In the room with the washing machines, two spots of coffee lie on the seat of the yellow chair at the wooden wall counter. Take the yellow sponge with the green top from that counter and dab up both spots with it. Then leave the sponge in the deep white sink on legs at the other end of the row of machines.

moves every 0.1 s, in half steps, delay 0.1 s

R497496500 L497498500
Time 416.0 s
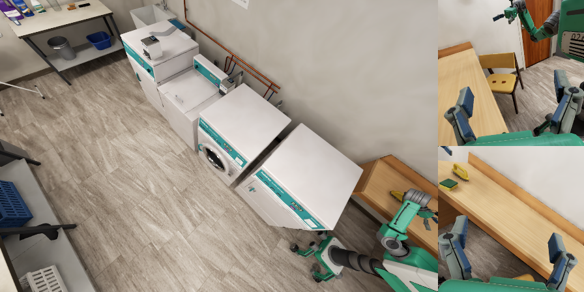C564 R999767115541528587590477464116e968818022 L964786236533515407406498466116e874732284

R496498512 L495496504500498500500
R498498529499500502500 L488492509500496500500
R499500554498500503500 L481488518500492500500
R500502580496500505500 L477486528500490500500
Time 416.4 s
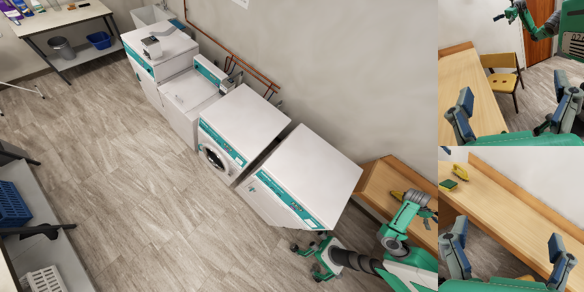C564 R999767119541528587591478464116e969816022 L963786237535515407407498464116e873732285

R501502596495500504500 L472484537500486500500
R503502602494502505500 L469482542500484500500
R502504604495502506500 L464480545500482500500
R501504606496500505500 L460478547500480500500
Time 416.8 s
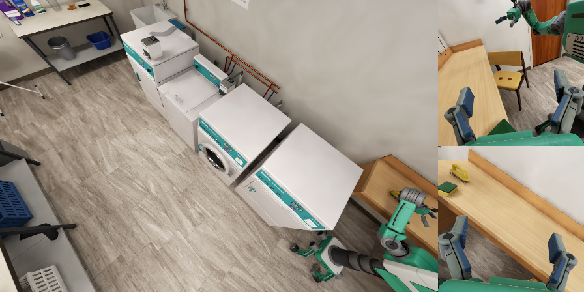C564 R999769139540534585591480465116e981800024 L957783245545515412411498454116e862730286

R502504604496500505500 L461478546500480500500
R502504604495502506500 L465478544501482498500
R501506606495502506500 L468480539501484498500
R498508606495502506500 L473484532500488500500
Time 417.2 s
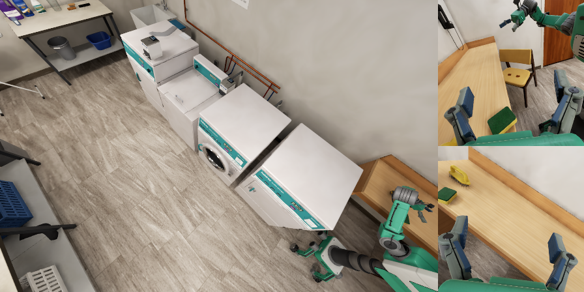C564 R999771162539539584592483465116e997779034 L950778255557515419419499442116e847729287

R492512604495500506500 L479488524500490500500
R486514602495500506500 L485490516500492500500
R477518600495502506500e547440610 L490492510
R471524598494502508500
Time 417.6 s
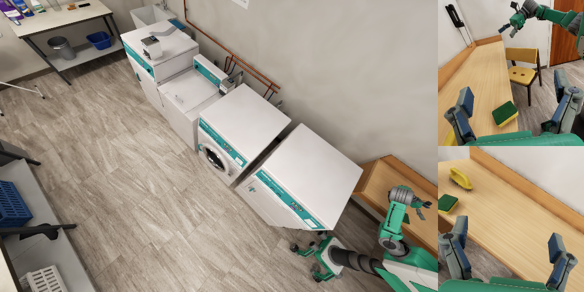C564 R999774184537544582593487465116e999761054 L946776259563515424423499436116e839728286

R465530594494502508500 L497498500
R457532588495500506500
R447536581495500506500
R442540574494500508500
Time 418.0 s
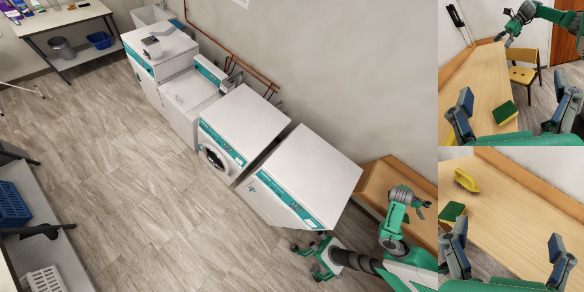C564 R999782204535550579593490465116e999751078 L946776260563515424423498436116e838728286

R437544568494502508500
R429548562494502508500
R425550554495500506500
R426550549495500506500e496512602
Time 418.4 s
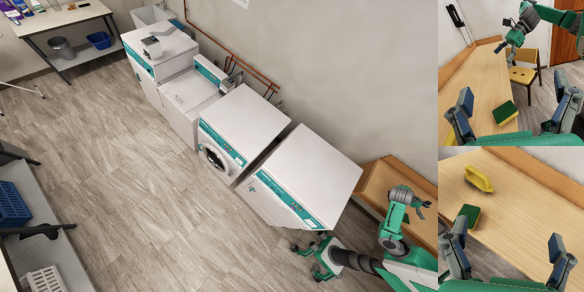C564 R996792219533556576593494464116e999747102 L946776260563515424423498436116e838728286

R424550548494500508500
R424552548494500508500
R428548546495500506500
R432546541495500506500
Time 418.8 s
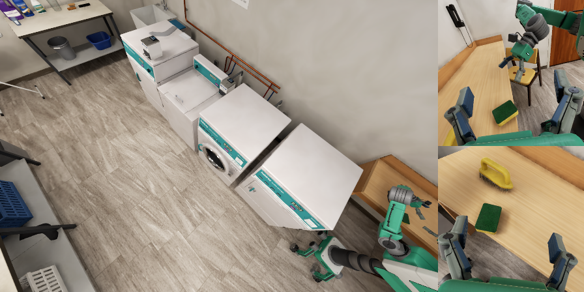C564 R980804231530561573593497464116e999749124 L946776260563515424423498436116e838728286

R445536534496500505500
R459526524498500503500
R477514510
hold
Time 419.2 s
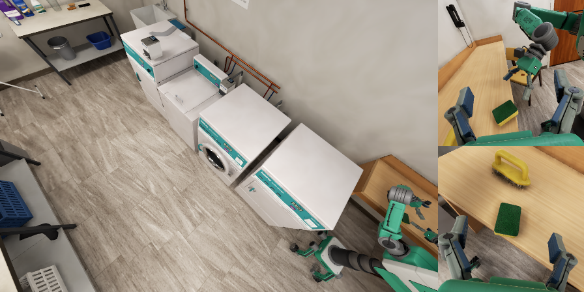C564 R969812238528564571593499464116e999752140 L946776260563515424423498436116e838728286

hold
R501496496
hold
hold
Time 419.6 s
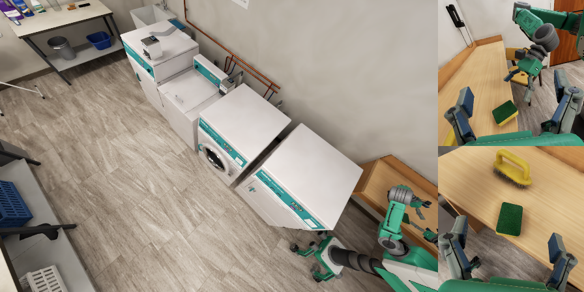C564 R969812238528564571593499464116e999753141 L946776260563515424423498436116e838728286

R500496497
R499494494 L499494494
hold
hold
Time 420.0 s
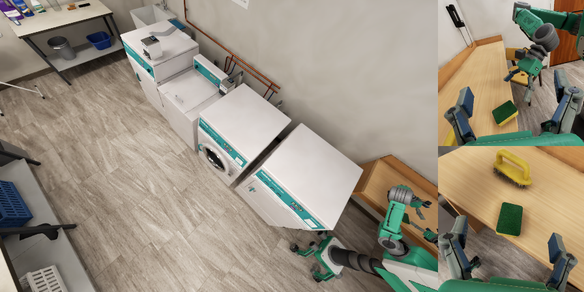C564 R969812238528564571593499464116e999752141 L946776260563515424423498436116e838728286

R500496497
hold
R500500500
R504510508
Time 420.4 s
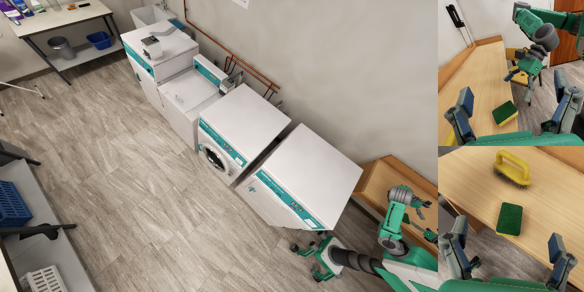C564 R969812238528564571593499464116e999752141 L946776260563515424423498436116e838728286

R508522516499500502500
R514538528500502503500
R520550537
R520554540
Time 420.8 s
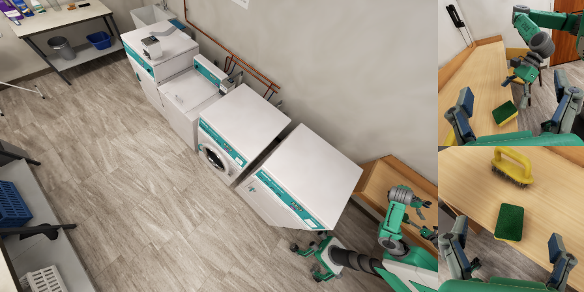C564 R971818243528565571593500463116e999756144 L946776260563515424423498436116e838728286

R519550534
R512546527500500500500 L498496496
R508540519
R506530512
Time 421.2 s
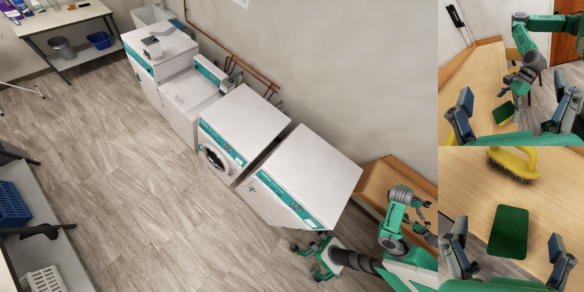C564 R975830251528565571593500463116e999765149 L946776260563515424423498436116e838728286

R504522505
R502512501
hold
hold
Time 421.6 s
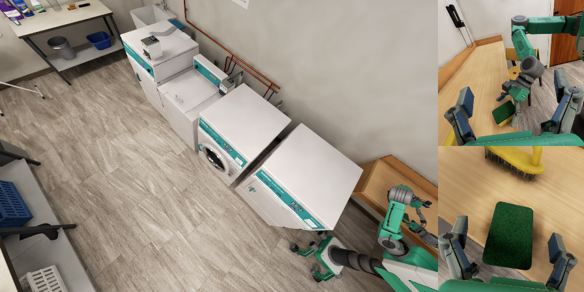C564 R975834253528565571593500463116e999769151 L946776260563515424423498436116e838728286

R500496497500502500460
R500496497500502500460
R500496497500500500460
hold
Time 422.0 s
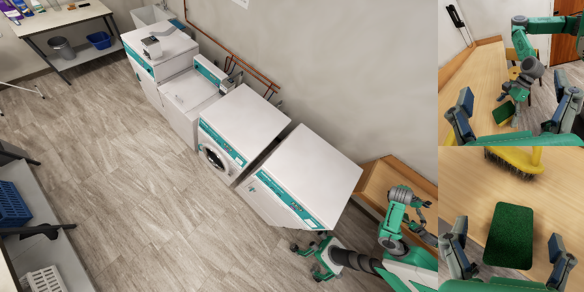C564 R975834253528565571593500462114e999769152 L946776260563515424423498436116e838728286

R501496496500500500460
R501496496500500500468
hold
hold
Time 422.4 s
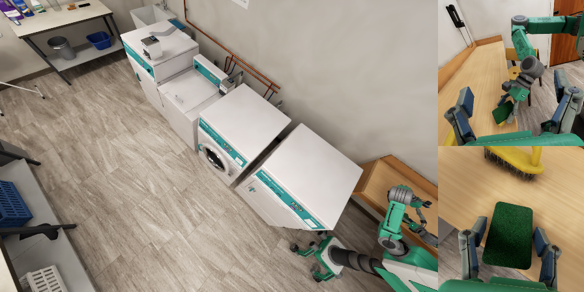C564 R976834252528565571593500463076e999769152 L946776260563515424423498436116e838728286

hold
hold
hold
hold
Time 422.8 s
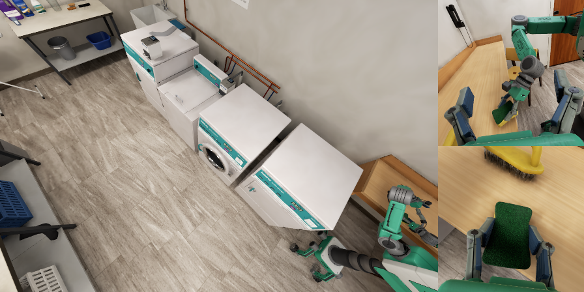C564 R975834252528565571593500463053e999769151 L946776260563515424423498436116e838728286

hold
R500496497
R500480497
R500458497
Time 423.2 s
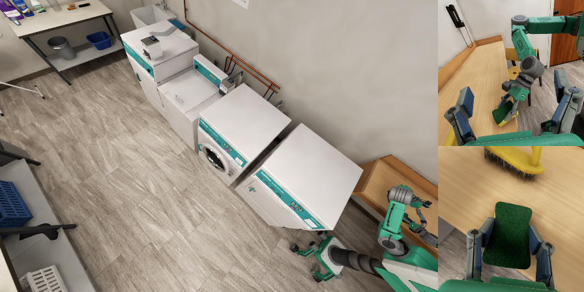C564 R975834252528565571593500463053e999769151 L946776260563515424423498436116e838728286

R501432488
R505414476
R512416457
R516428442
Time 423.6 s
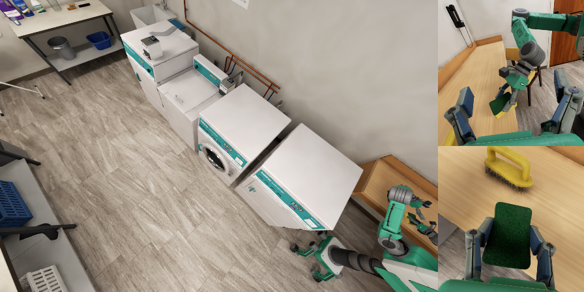C564 R976819249528565571593500463057e999760147 L946776260563515424423498436116e838728286

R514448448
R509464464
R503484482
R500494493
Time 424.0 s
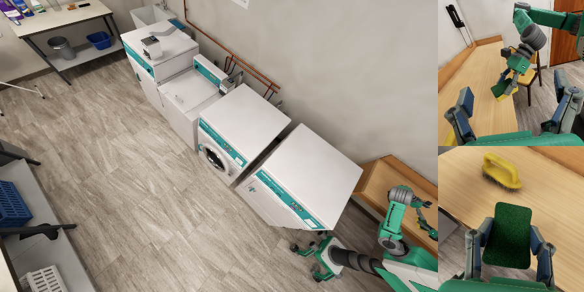C564 R979809240528565571593500463057e999752136 L946776260563515424423498436116e838728286

hold
hold
B500499500
B503492500
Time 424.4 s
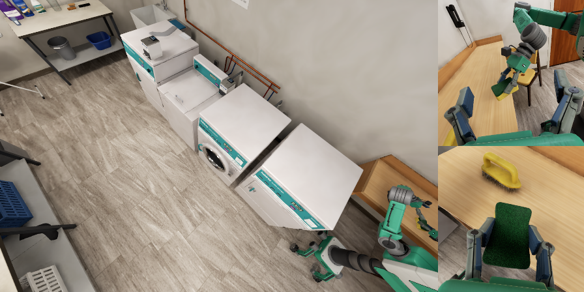C564 R979810240528565571593500463053e999752136 L946776260563515424423498436116e838728286

B507480500
B512465501
B516453501
B519446501
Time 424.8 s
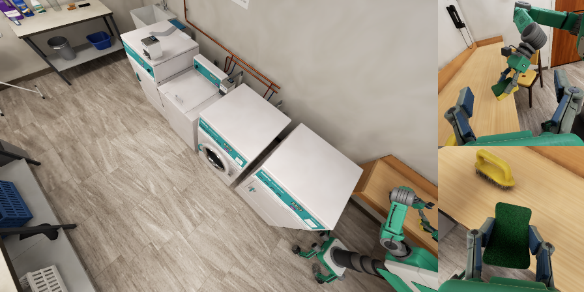C564 R987810236529565570593500463052e999752131 L953776256563514424423498436116e845728281

B520444500
R501496496 B519447500
B517455501
B513466501
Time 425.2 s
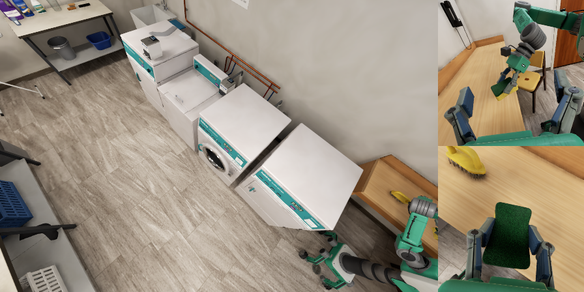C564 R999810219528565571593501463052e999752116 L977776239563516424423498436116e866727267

B508479500
hold
hold
hold
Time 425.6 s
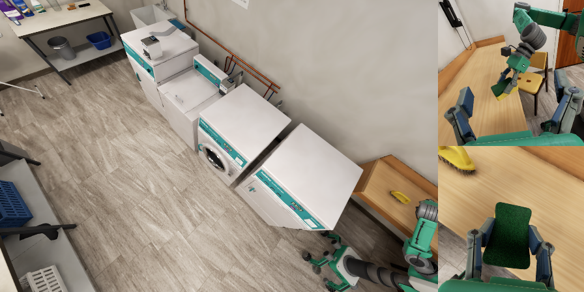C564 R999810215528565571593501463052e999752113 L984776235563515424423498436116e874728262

hold
hold
hold
hold
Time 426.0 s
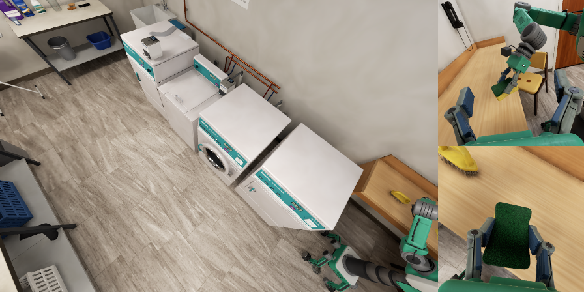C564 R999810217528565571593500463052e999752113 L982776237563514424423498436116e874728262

hold
hold
hold
R492504484499506502500 B500500500
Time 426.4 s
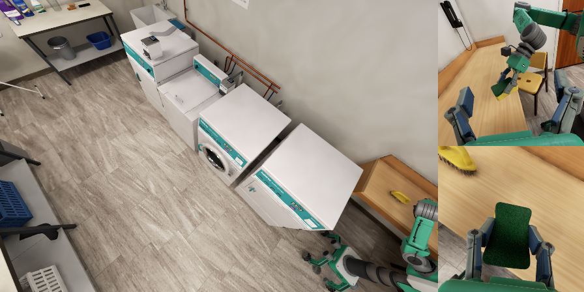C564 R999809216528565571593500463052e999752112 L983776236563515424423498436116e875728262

R485512464496512502500
R475522439493520502500
R470532423491526506500 L500496493
R465538414490530507500
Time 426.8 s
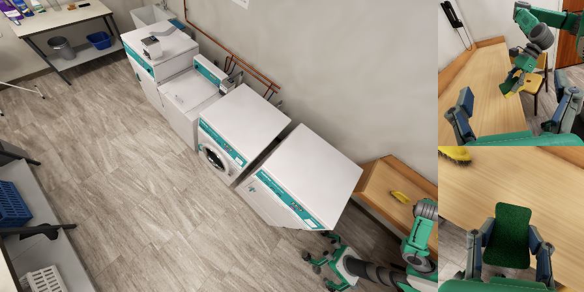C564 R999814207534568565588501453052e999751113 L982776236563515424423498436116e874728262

R467542410490532507500
R473550415487534508500
R483558420487534508500
R495568426492532504500
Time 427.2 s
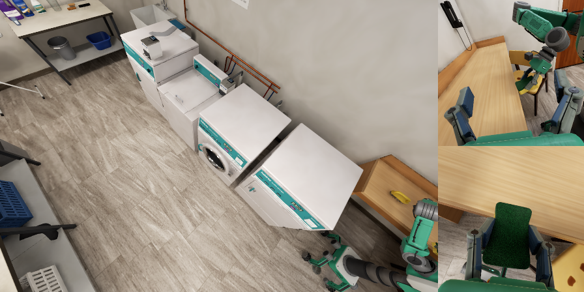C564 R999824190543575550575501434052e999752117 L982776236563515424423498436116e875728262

R509576432497532500500
R521582441500530500500
R531586448500528500500
R540582450500524500500
